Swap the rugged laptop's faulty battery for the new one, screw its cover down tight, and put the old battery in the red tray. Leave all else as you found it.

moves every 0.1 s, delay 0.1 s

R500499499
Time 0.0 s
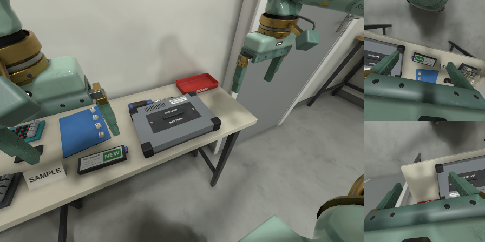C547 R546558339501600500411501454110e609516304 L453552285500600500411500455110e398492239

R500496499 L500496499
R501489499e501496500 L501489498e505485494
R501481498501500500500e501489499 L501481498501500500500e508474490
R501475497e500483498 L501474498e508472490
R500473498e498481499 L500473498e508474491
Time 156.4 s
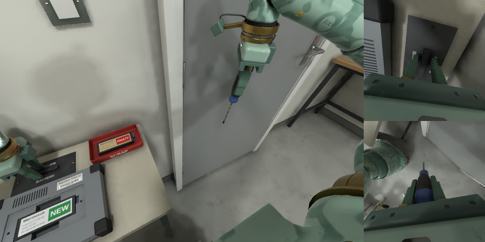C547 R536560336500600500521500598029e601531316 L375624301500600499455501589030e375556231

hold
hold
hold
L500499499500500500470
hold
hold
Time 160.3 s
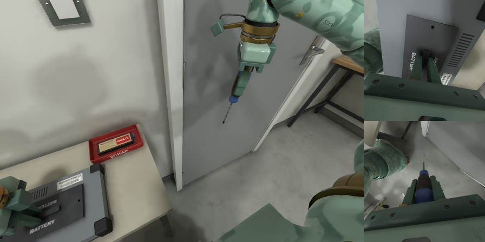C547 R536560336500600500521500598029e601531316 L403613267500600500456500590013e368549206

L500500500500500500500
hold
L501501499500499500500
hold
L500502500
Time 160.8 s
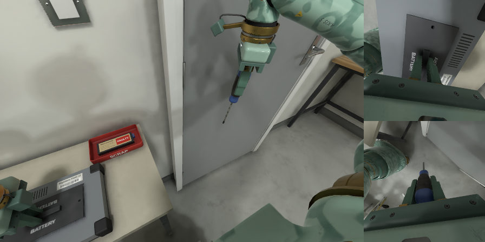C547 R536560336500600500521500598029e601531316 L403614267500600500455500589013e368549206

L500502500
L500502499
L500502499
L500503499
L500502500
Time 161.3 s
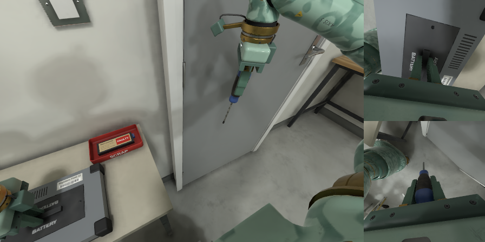C547 R536560336500600500521500598029e601531316 L403615267500600500455500589013e368550206

L500502500500500500500
hold
hold
L500501499500500500511
L500500499
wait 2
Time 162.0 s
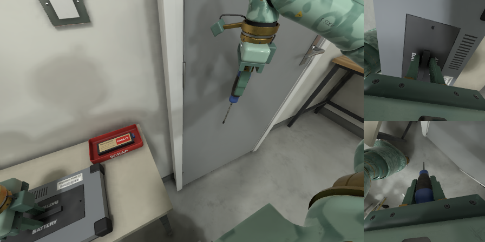C547 R536560336500600500521500598029e602531316 L403615267500600500455500589024e368550205

L499496500
L496493499
L486490497
L473488495
L459490493
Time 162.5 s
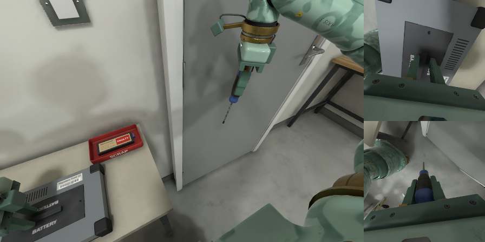C547 R536560336500600500521500598029e601531316 L399612266500600500455500589024e368549203

L448494492
L444497491
L443499490
L443499490501500501500
L443499491
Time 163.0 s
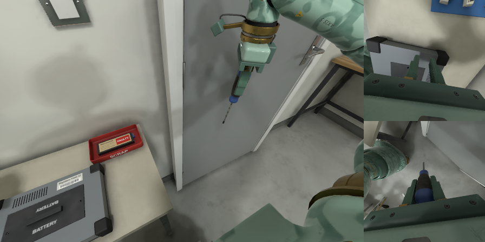C547 R536560336500600500521500598029e601531316 L370610261500600499455501589024e368545191

L444499491
L449500492e500498501
L462500494e499497505
L476500496
L489500498
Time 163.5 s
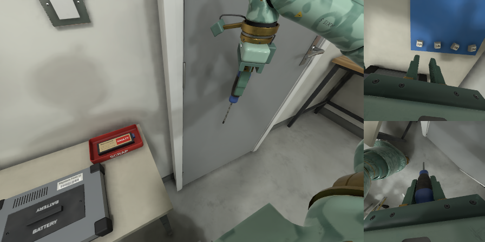C547 R536561336500600500521500598029e602531316 L344610257500600500455500589024e368544190

hold
L500499500
hold
hold
B500506500
B500515500
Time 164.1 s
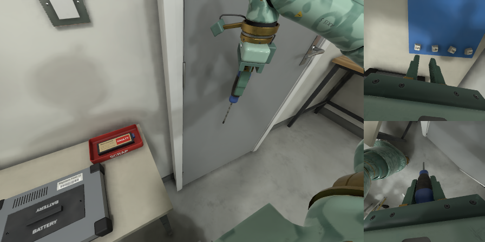C547 R536561336500600500521500598029e601531316 L342610256500600500455500589024e368544190

B500525500
B500534500
B501542499
B501548499
B500552499
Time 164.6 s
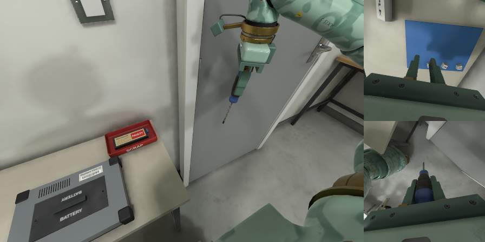C547 R536561336500600500521500598029e604531317 L342609256500600500455500589024e370544191

B500554499
B501553500
B501550500
B500546499
B500540499
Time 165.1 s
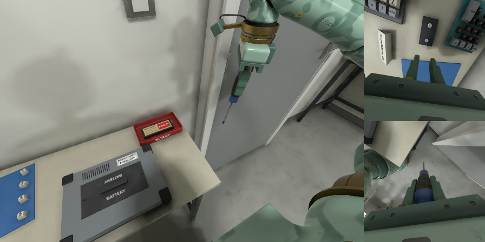C547 R536561336500600500521500598029e604531317 L342610256500600500455500589024e370544191

B500533500
B500523500
B500513500
hold
hold
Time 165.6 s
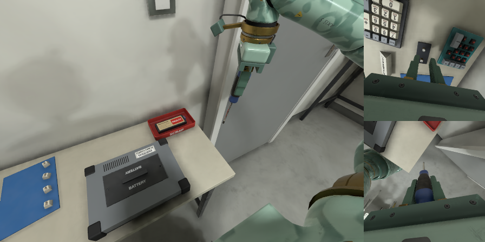C547 R537560336500600500521500598029e602531316 L342610256500600500455500589024e368544190

hold
hold
hold
L500504499
L500508499
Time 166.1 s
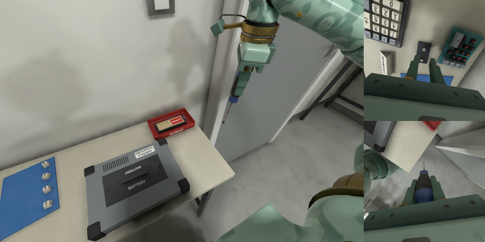C547 R536561336500600500521500598029e602531316 L342610256500600500455500589024e368544190

L500515498
L500520497500499500500
L500520498
L500517499
L500511499
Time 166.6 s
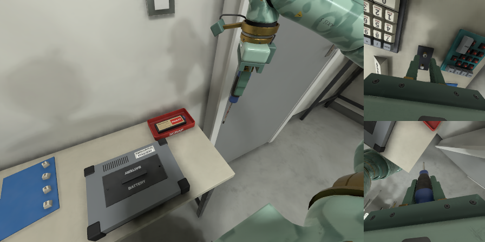C547 R536561336500600500521500598029e601531316 L342619255500600500454500589024e368547191

L500505499
hold
L501500500
hold
hold
L500500500500500500484
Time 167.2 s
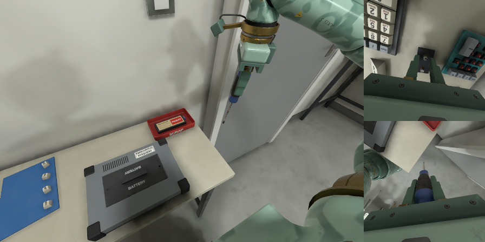C547 R536561336500600500521500598029e601531316 L342622255500600500454500589024e368548191

hold
hold
L500499499500500500497
hold
hold
hold
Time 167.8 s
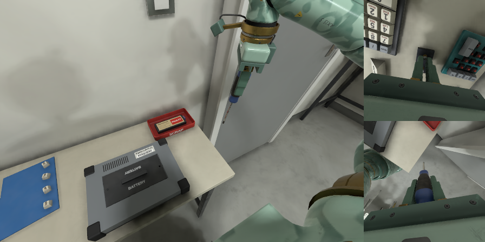C547 R536561336500600500521500598029e601531316 L342622255500600500454500589008e368548191

L501497500
L501495500
L500494500
L500495499
L500496499
hold
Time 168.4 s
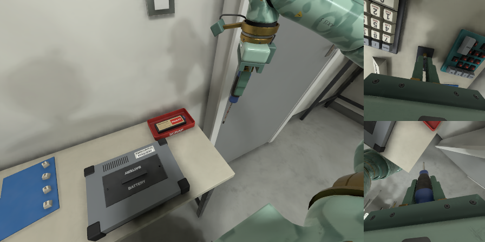C547 R536561336500600500521500598029e601531316 L342620255500600500454500589008e368547191

hold
hold
L501495500
L502488500
L510481503
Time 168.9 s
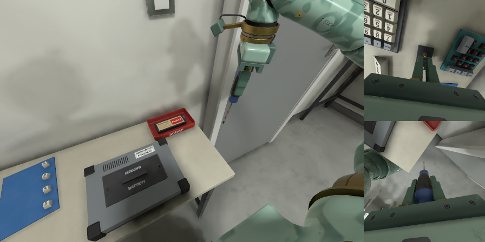C547 R536561336500600500521500598029e602531316 L342618255500600500454500589008e368547190

L521477506
L535479511
L548485516
L556492519
L560498520
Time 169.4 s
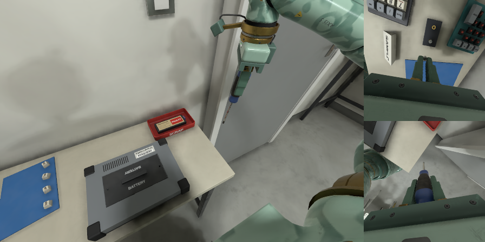C547 R536561336500600500521500598029e601531316 L360608262499600500454499589008e368545190

L561500521e499502526
L561500521e499500530
L561500520
L560500520499500499500
L560500521
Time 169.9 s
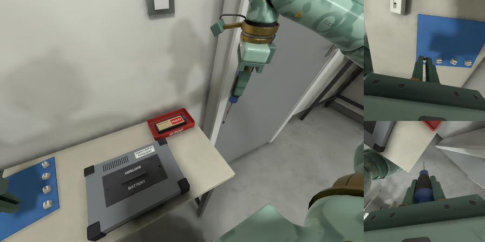C547 R536560336500600500521500598029e601531316 L393608274499600500454499589008e367546205

L561500520
L560499520
L560499520
L560500520
L560500520
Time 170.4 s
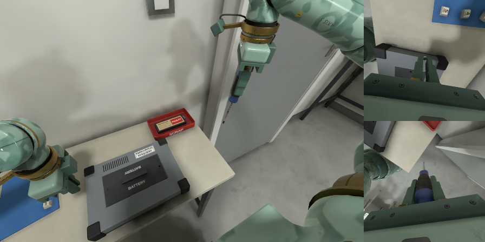C547 R536560336500600500521500598029e601531316 L426608286499600500454500589008e375547232

L559500520
L560499520
L560499521
L559500521
L555502519
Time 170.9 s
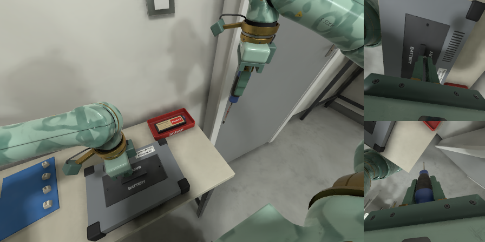C547 R536560336500600500521500598029e601531316 L459608298500600500454500589008e395546260

L549503517e544506525
L536503513e534507516
L522503508
L510501504
hold
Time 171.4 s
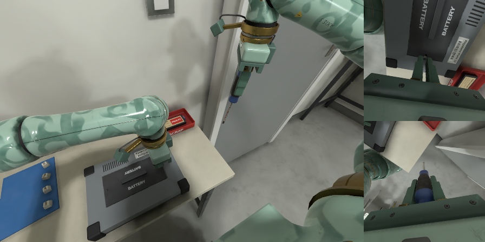C547 R536561336500600500521500598029e601531316 L479610305500600500454500589008e416547272

L500500500
hold
hold
L500502501
L500505502
L500508502
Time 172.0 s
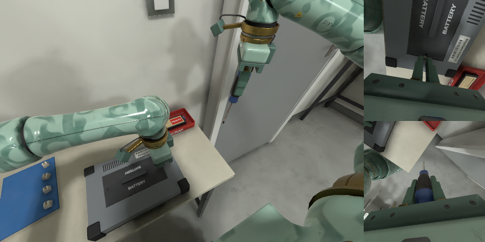C547 R536561336500600500521500598029e601531316 L480610306500600500454500589008e416548272

L499509501
L499507500
L500506500
L500504500
L500502500
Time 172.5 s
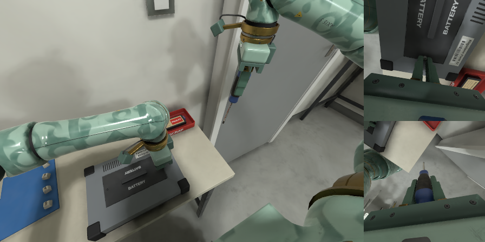C547 R536561336500600500521500598029e601531316 L479615306500600500454500589008e417551272

hold
hold
L500500499500500500516
hold
hold
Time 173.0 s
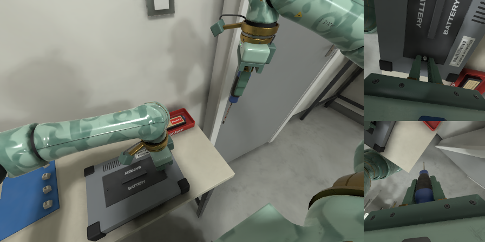C547 R536561336500600500521500598029e601531316 L479615306500600500454500589024e417551272

hold
L500498500
L499495499
L491491497
L479489493
L465490487
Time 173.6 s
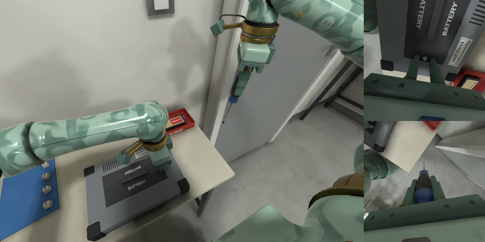C547 R536561336500600500521500598029e601531316 L478613306500600500454500589024e415550271

L451493482
L443496479e451499468
L440498478e452502462
L439499478e455501457
L439500479e460500453
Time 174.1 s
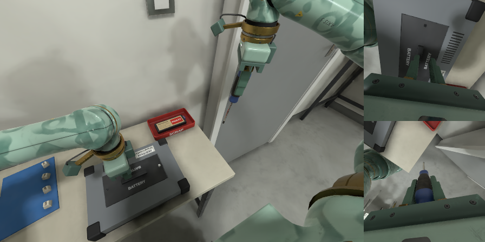C547 R536560336500600500521500598029e602531316 L451610296500600501454499589024e392548256

L439500478e465499451
L438500478e469500448
L439500479
L439500479
L439500479
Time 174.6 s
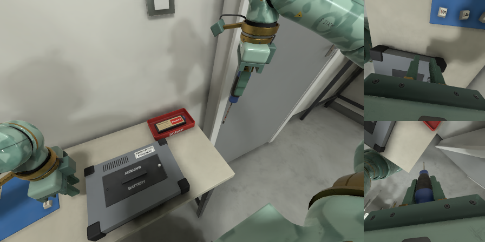C547 R536561336500600500521500598029e602531316 L418610284500600500454500589024e373548228

L438500478
L439500479
L439500479
L439500479501500500500
L439500479
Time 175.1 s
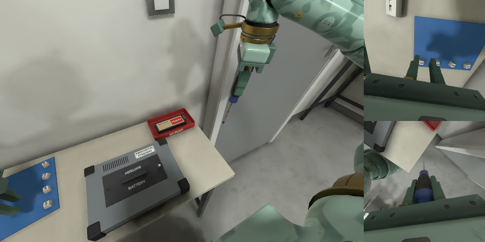C547 R536561336500600500521500598029e601531316 L384610272500600500454501589024e367547203

L442502480500500501500
L446504482
L457506486
L471506491
L485505495
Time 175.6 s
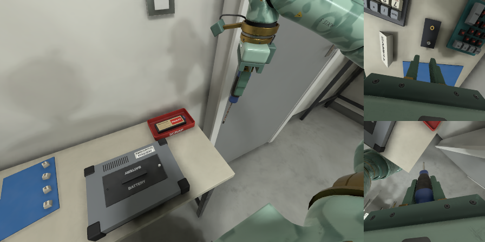C547 R536561336500600500521500598029e602531316 L354612261501600500454501589024e368546192

L495502498
hold
hold
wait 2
L501500500
hold
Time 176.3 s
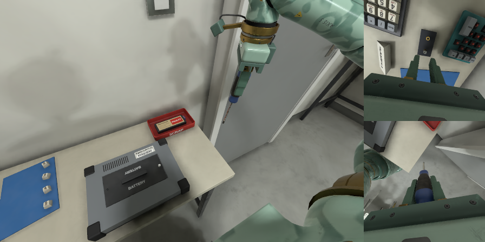C547 R536561336500600500521500598029e601531316 L350613260500600500454500589024e368546191

hold
hold
L500503500
L500506500
L501511500
L501514500
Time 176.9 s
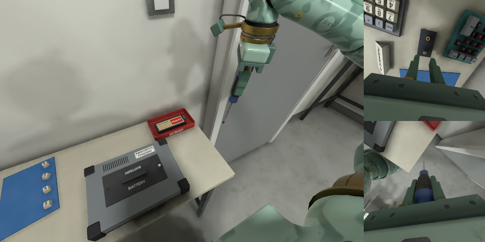C547 R536561336500600500521500598029e601531316 L350615260500600500454500589024e368547192

L500514500
L499511499
L500507499
L501503500
L501501500
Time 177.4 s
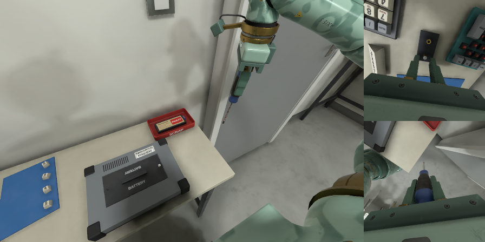C547 R536561336500600500521500598029e601531316 L350621260500600500454500589024e368549193

L500500500
hold
hold
L500499500501500500484
hold
hold
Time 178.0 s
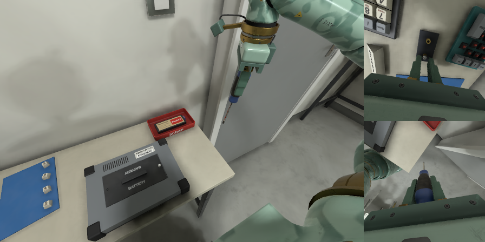C547 R536561336500600500521500598029e601531316 L350621260500600501454500589009e368549193

L500501499499500500497
hold
hold
L501499500
L501498500
L500496500
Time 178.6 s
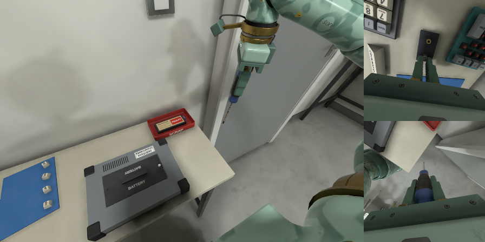C547 R536561336500600500521500598029e601531316 L350621260500600500454500589008e368549193

L500494499
L500495499
L500497500
L500498500
hold
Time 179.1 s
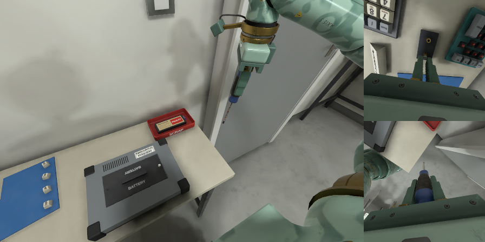C547 R536561336500600500521500598029e601531316 L350620260500600500454500589008e368548193

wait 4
L500500499
hold
hold
L500500499
L500501499
L500502500
L500503500
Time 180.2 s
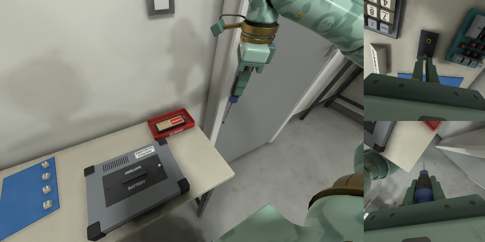C547 R536561336500600500521500598029e601531316 L350620260500600500454500589008e368548192

L500504500
L500506500
L500507500
hold
hold
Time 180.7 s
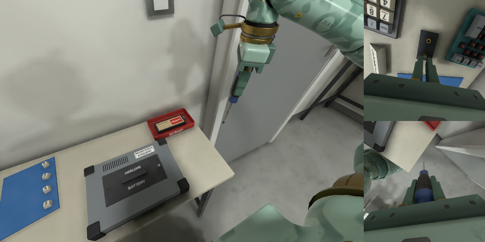C547 R536561336500600500521500598029e601531316 L349620260500600500454500589008e367549193

L500504499500500500516
L500500499
hold
hold
hold
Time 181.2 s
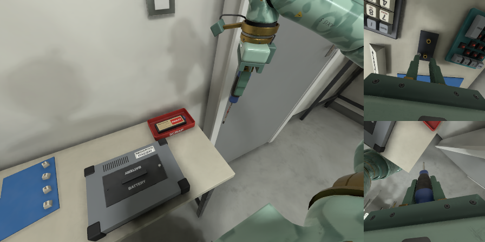C547 R536561336500600500521500598029e602531316 L350620260500600500454500589024e368549192

L500500500
L500501500
L501501500
hold
hold
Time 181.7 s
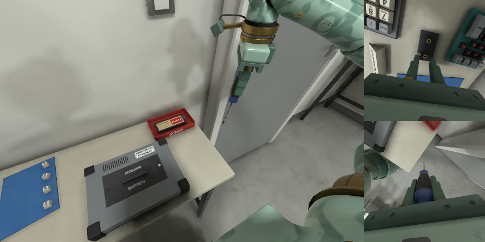C547 R536561336500600500521500598029e601531316 L350620260500600500454500589024e368549192

L500500500
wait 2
L500500499
L499501499
L499502499
L500502499
L500501500
hold
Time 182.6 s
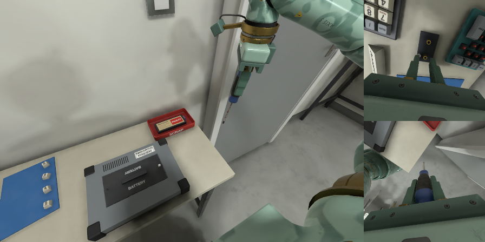C547 R536561336500600500521500598029e601531316 L350621260500600500454500589024e368549192

hold
hold
L500500499500500500484
hold
hold
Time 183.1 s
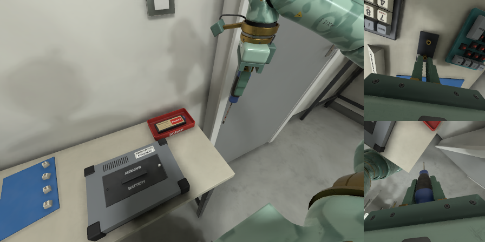C547 R536561336500600500521500598029e601531316 L350621260500600500454500589006e368549193

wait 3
L500499500501500500518
hold
hold
L501500499
hold
L500499500
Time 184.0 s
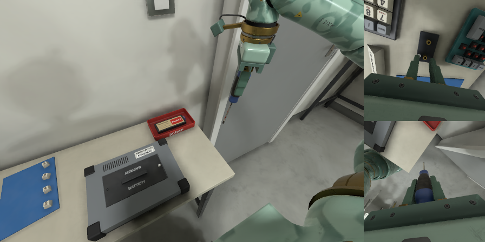C547 R536561336500600500521500598029e601531316 L350621260500600500454499589024e368549192

L500498500
L500496500
hold
L500497500
hold
hold
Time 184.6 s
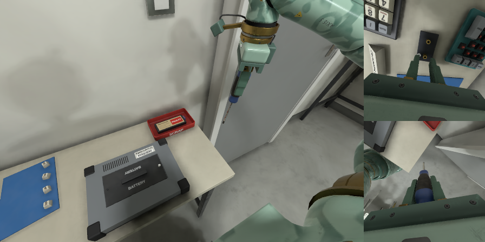C547 R536561336500600500521500598029e601531316 L350620260500600500454500589024e368549192

hold
L501500499
L501501499
L500502499
L500503500
L500503500
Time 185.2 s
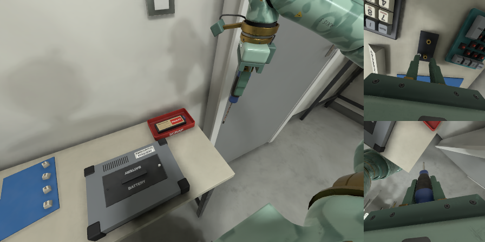C547 R536561336500600500521500598029e601531316 L350621260500600501454499589024e368549192

L500502499
hold
hold
hold
L500500500500500500484
hold
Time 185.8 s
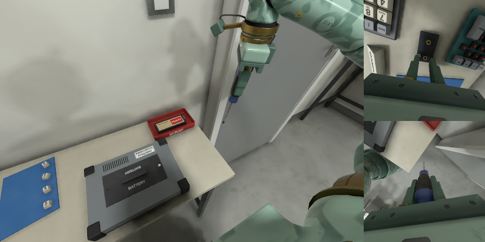C547 R536561336500600500521500598029e601531316 L350621260500600500454499589024e368549192

hold
hold
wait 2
L501500499500500500519
hold
hold
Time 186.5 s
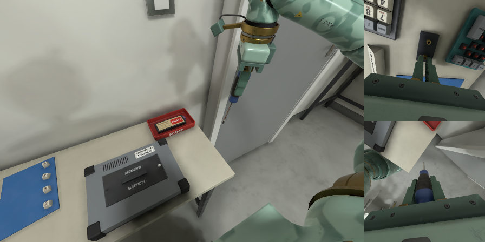C547 R536561336500600500521500598029e601531316 L350621260500600500454499589022e368549192

hold
L500500500
hold
L500499500
L500497500
hold
L500497499
hold
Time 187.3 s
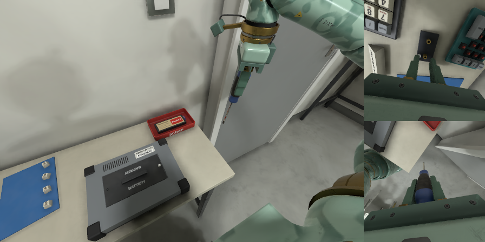C547 R536561336500600500521500598029e601531316 L350621260500600500454500589024e368549192

L500499500
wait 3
L500497500
L500494499
L501491499500495500500
L501491498500488500500e499493499
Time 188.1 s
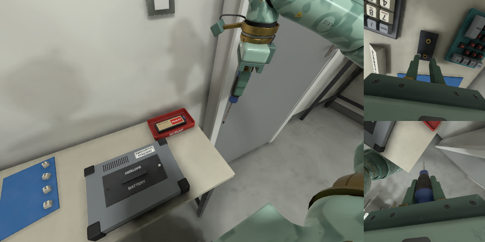C547 R536561336500600500521500598029e601531316 L350619260500600500454500589024e368548192

L501494498500479499500
L501497497500470499500
L502499496499465499500
L502500496499463499500
L502501496500461500500
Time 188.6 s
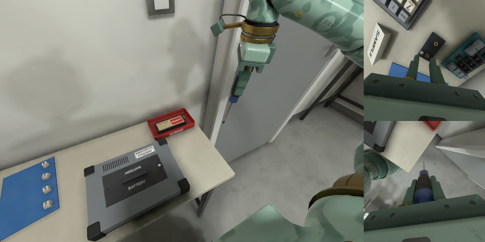C547 R536560336500600500521500598029e601531316 L350617259500600500420500560024e368546191

L502501496500461500500
L502500495500461499500
L502500496500461499500
L502500496500461499500
L502501496500462499500
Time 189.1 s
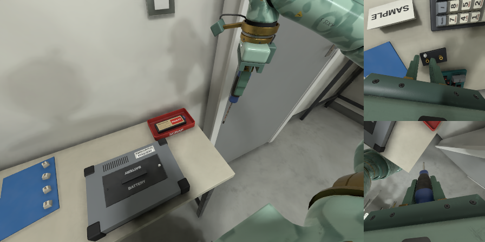C547 R536560336500600500521500598029e601531316 L351617256500600500401500490024e368546189

L502502497502468500500
L501504498503475502500
L500505499504484502500
L500504500504493502500
hold
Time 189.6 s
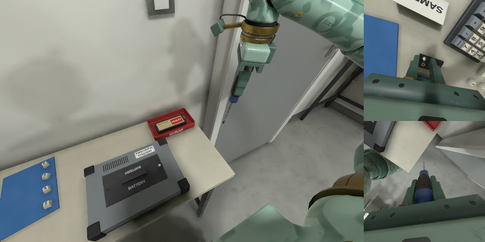C547 R536560336500600500521500598029e601531316 L352619255497600504420500440024e369545186

hold
L501500500500500500500
hold
hold
L500501499
L499503500
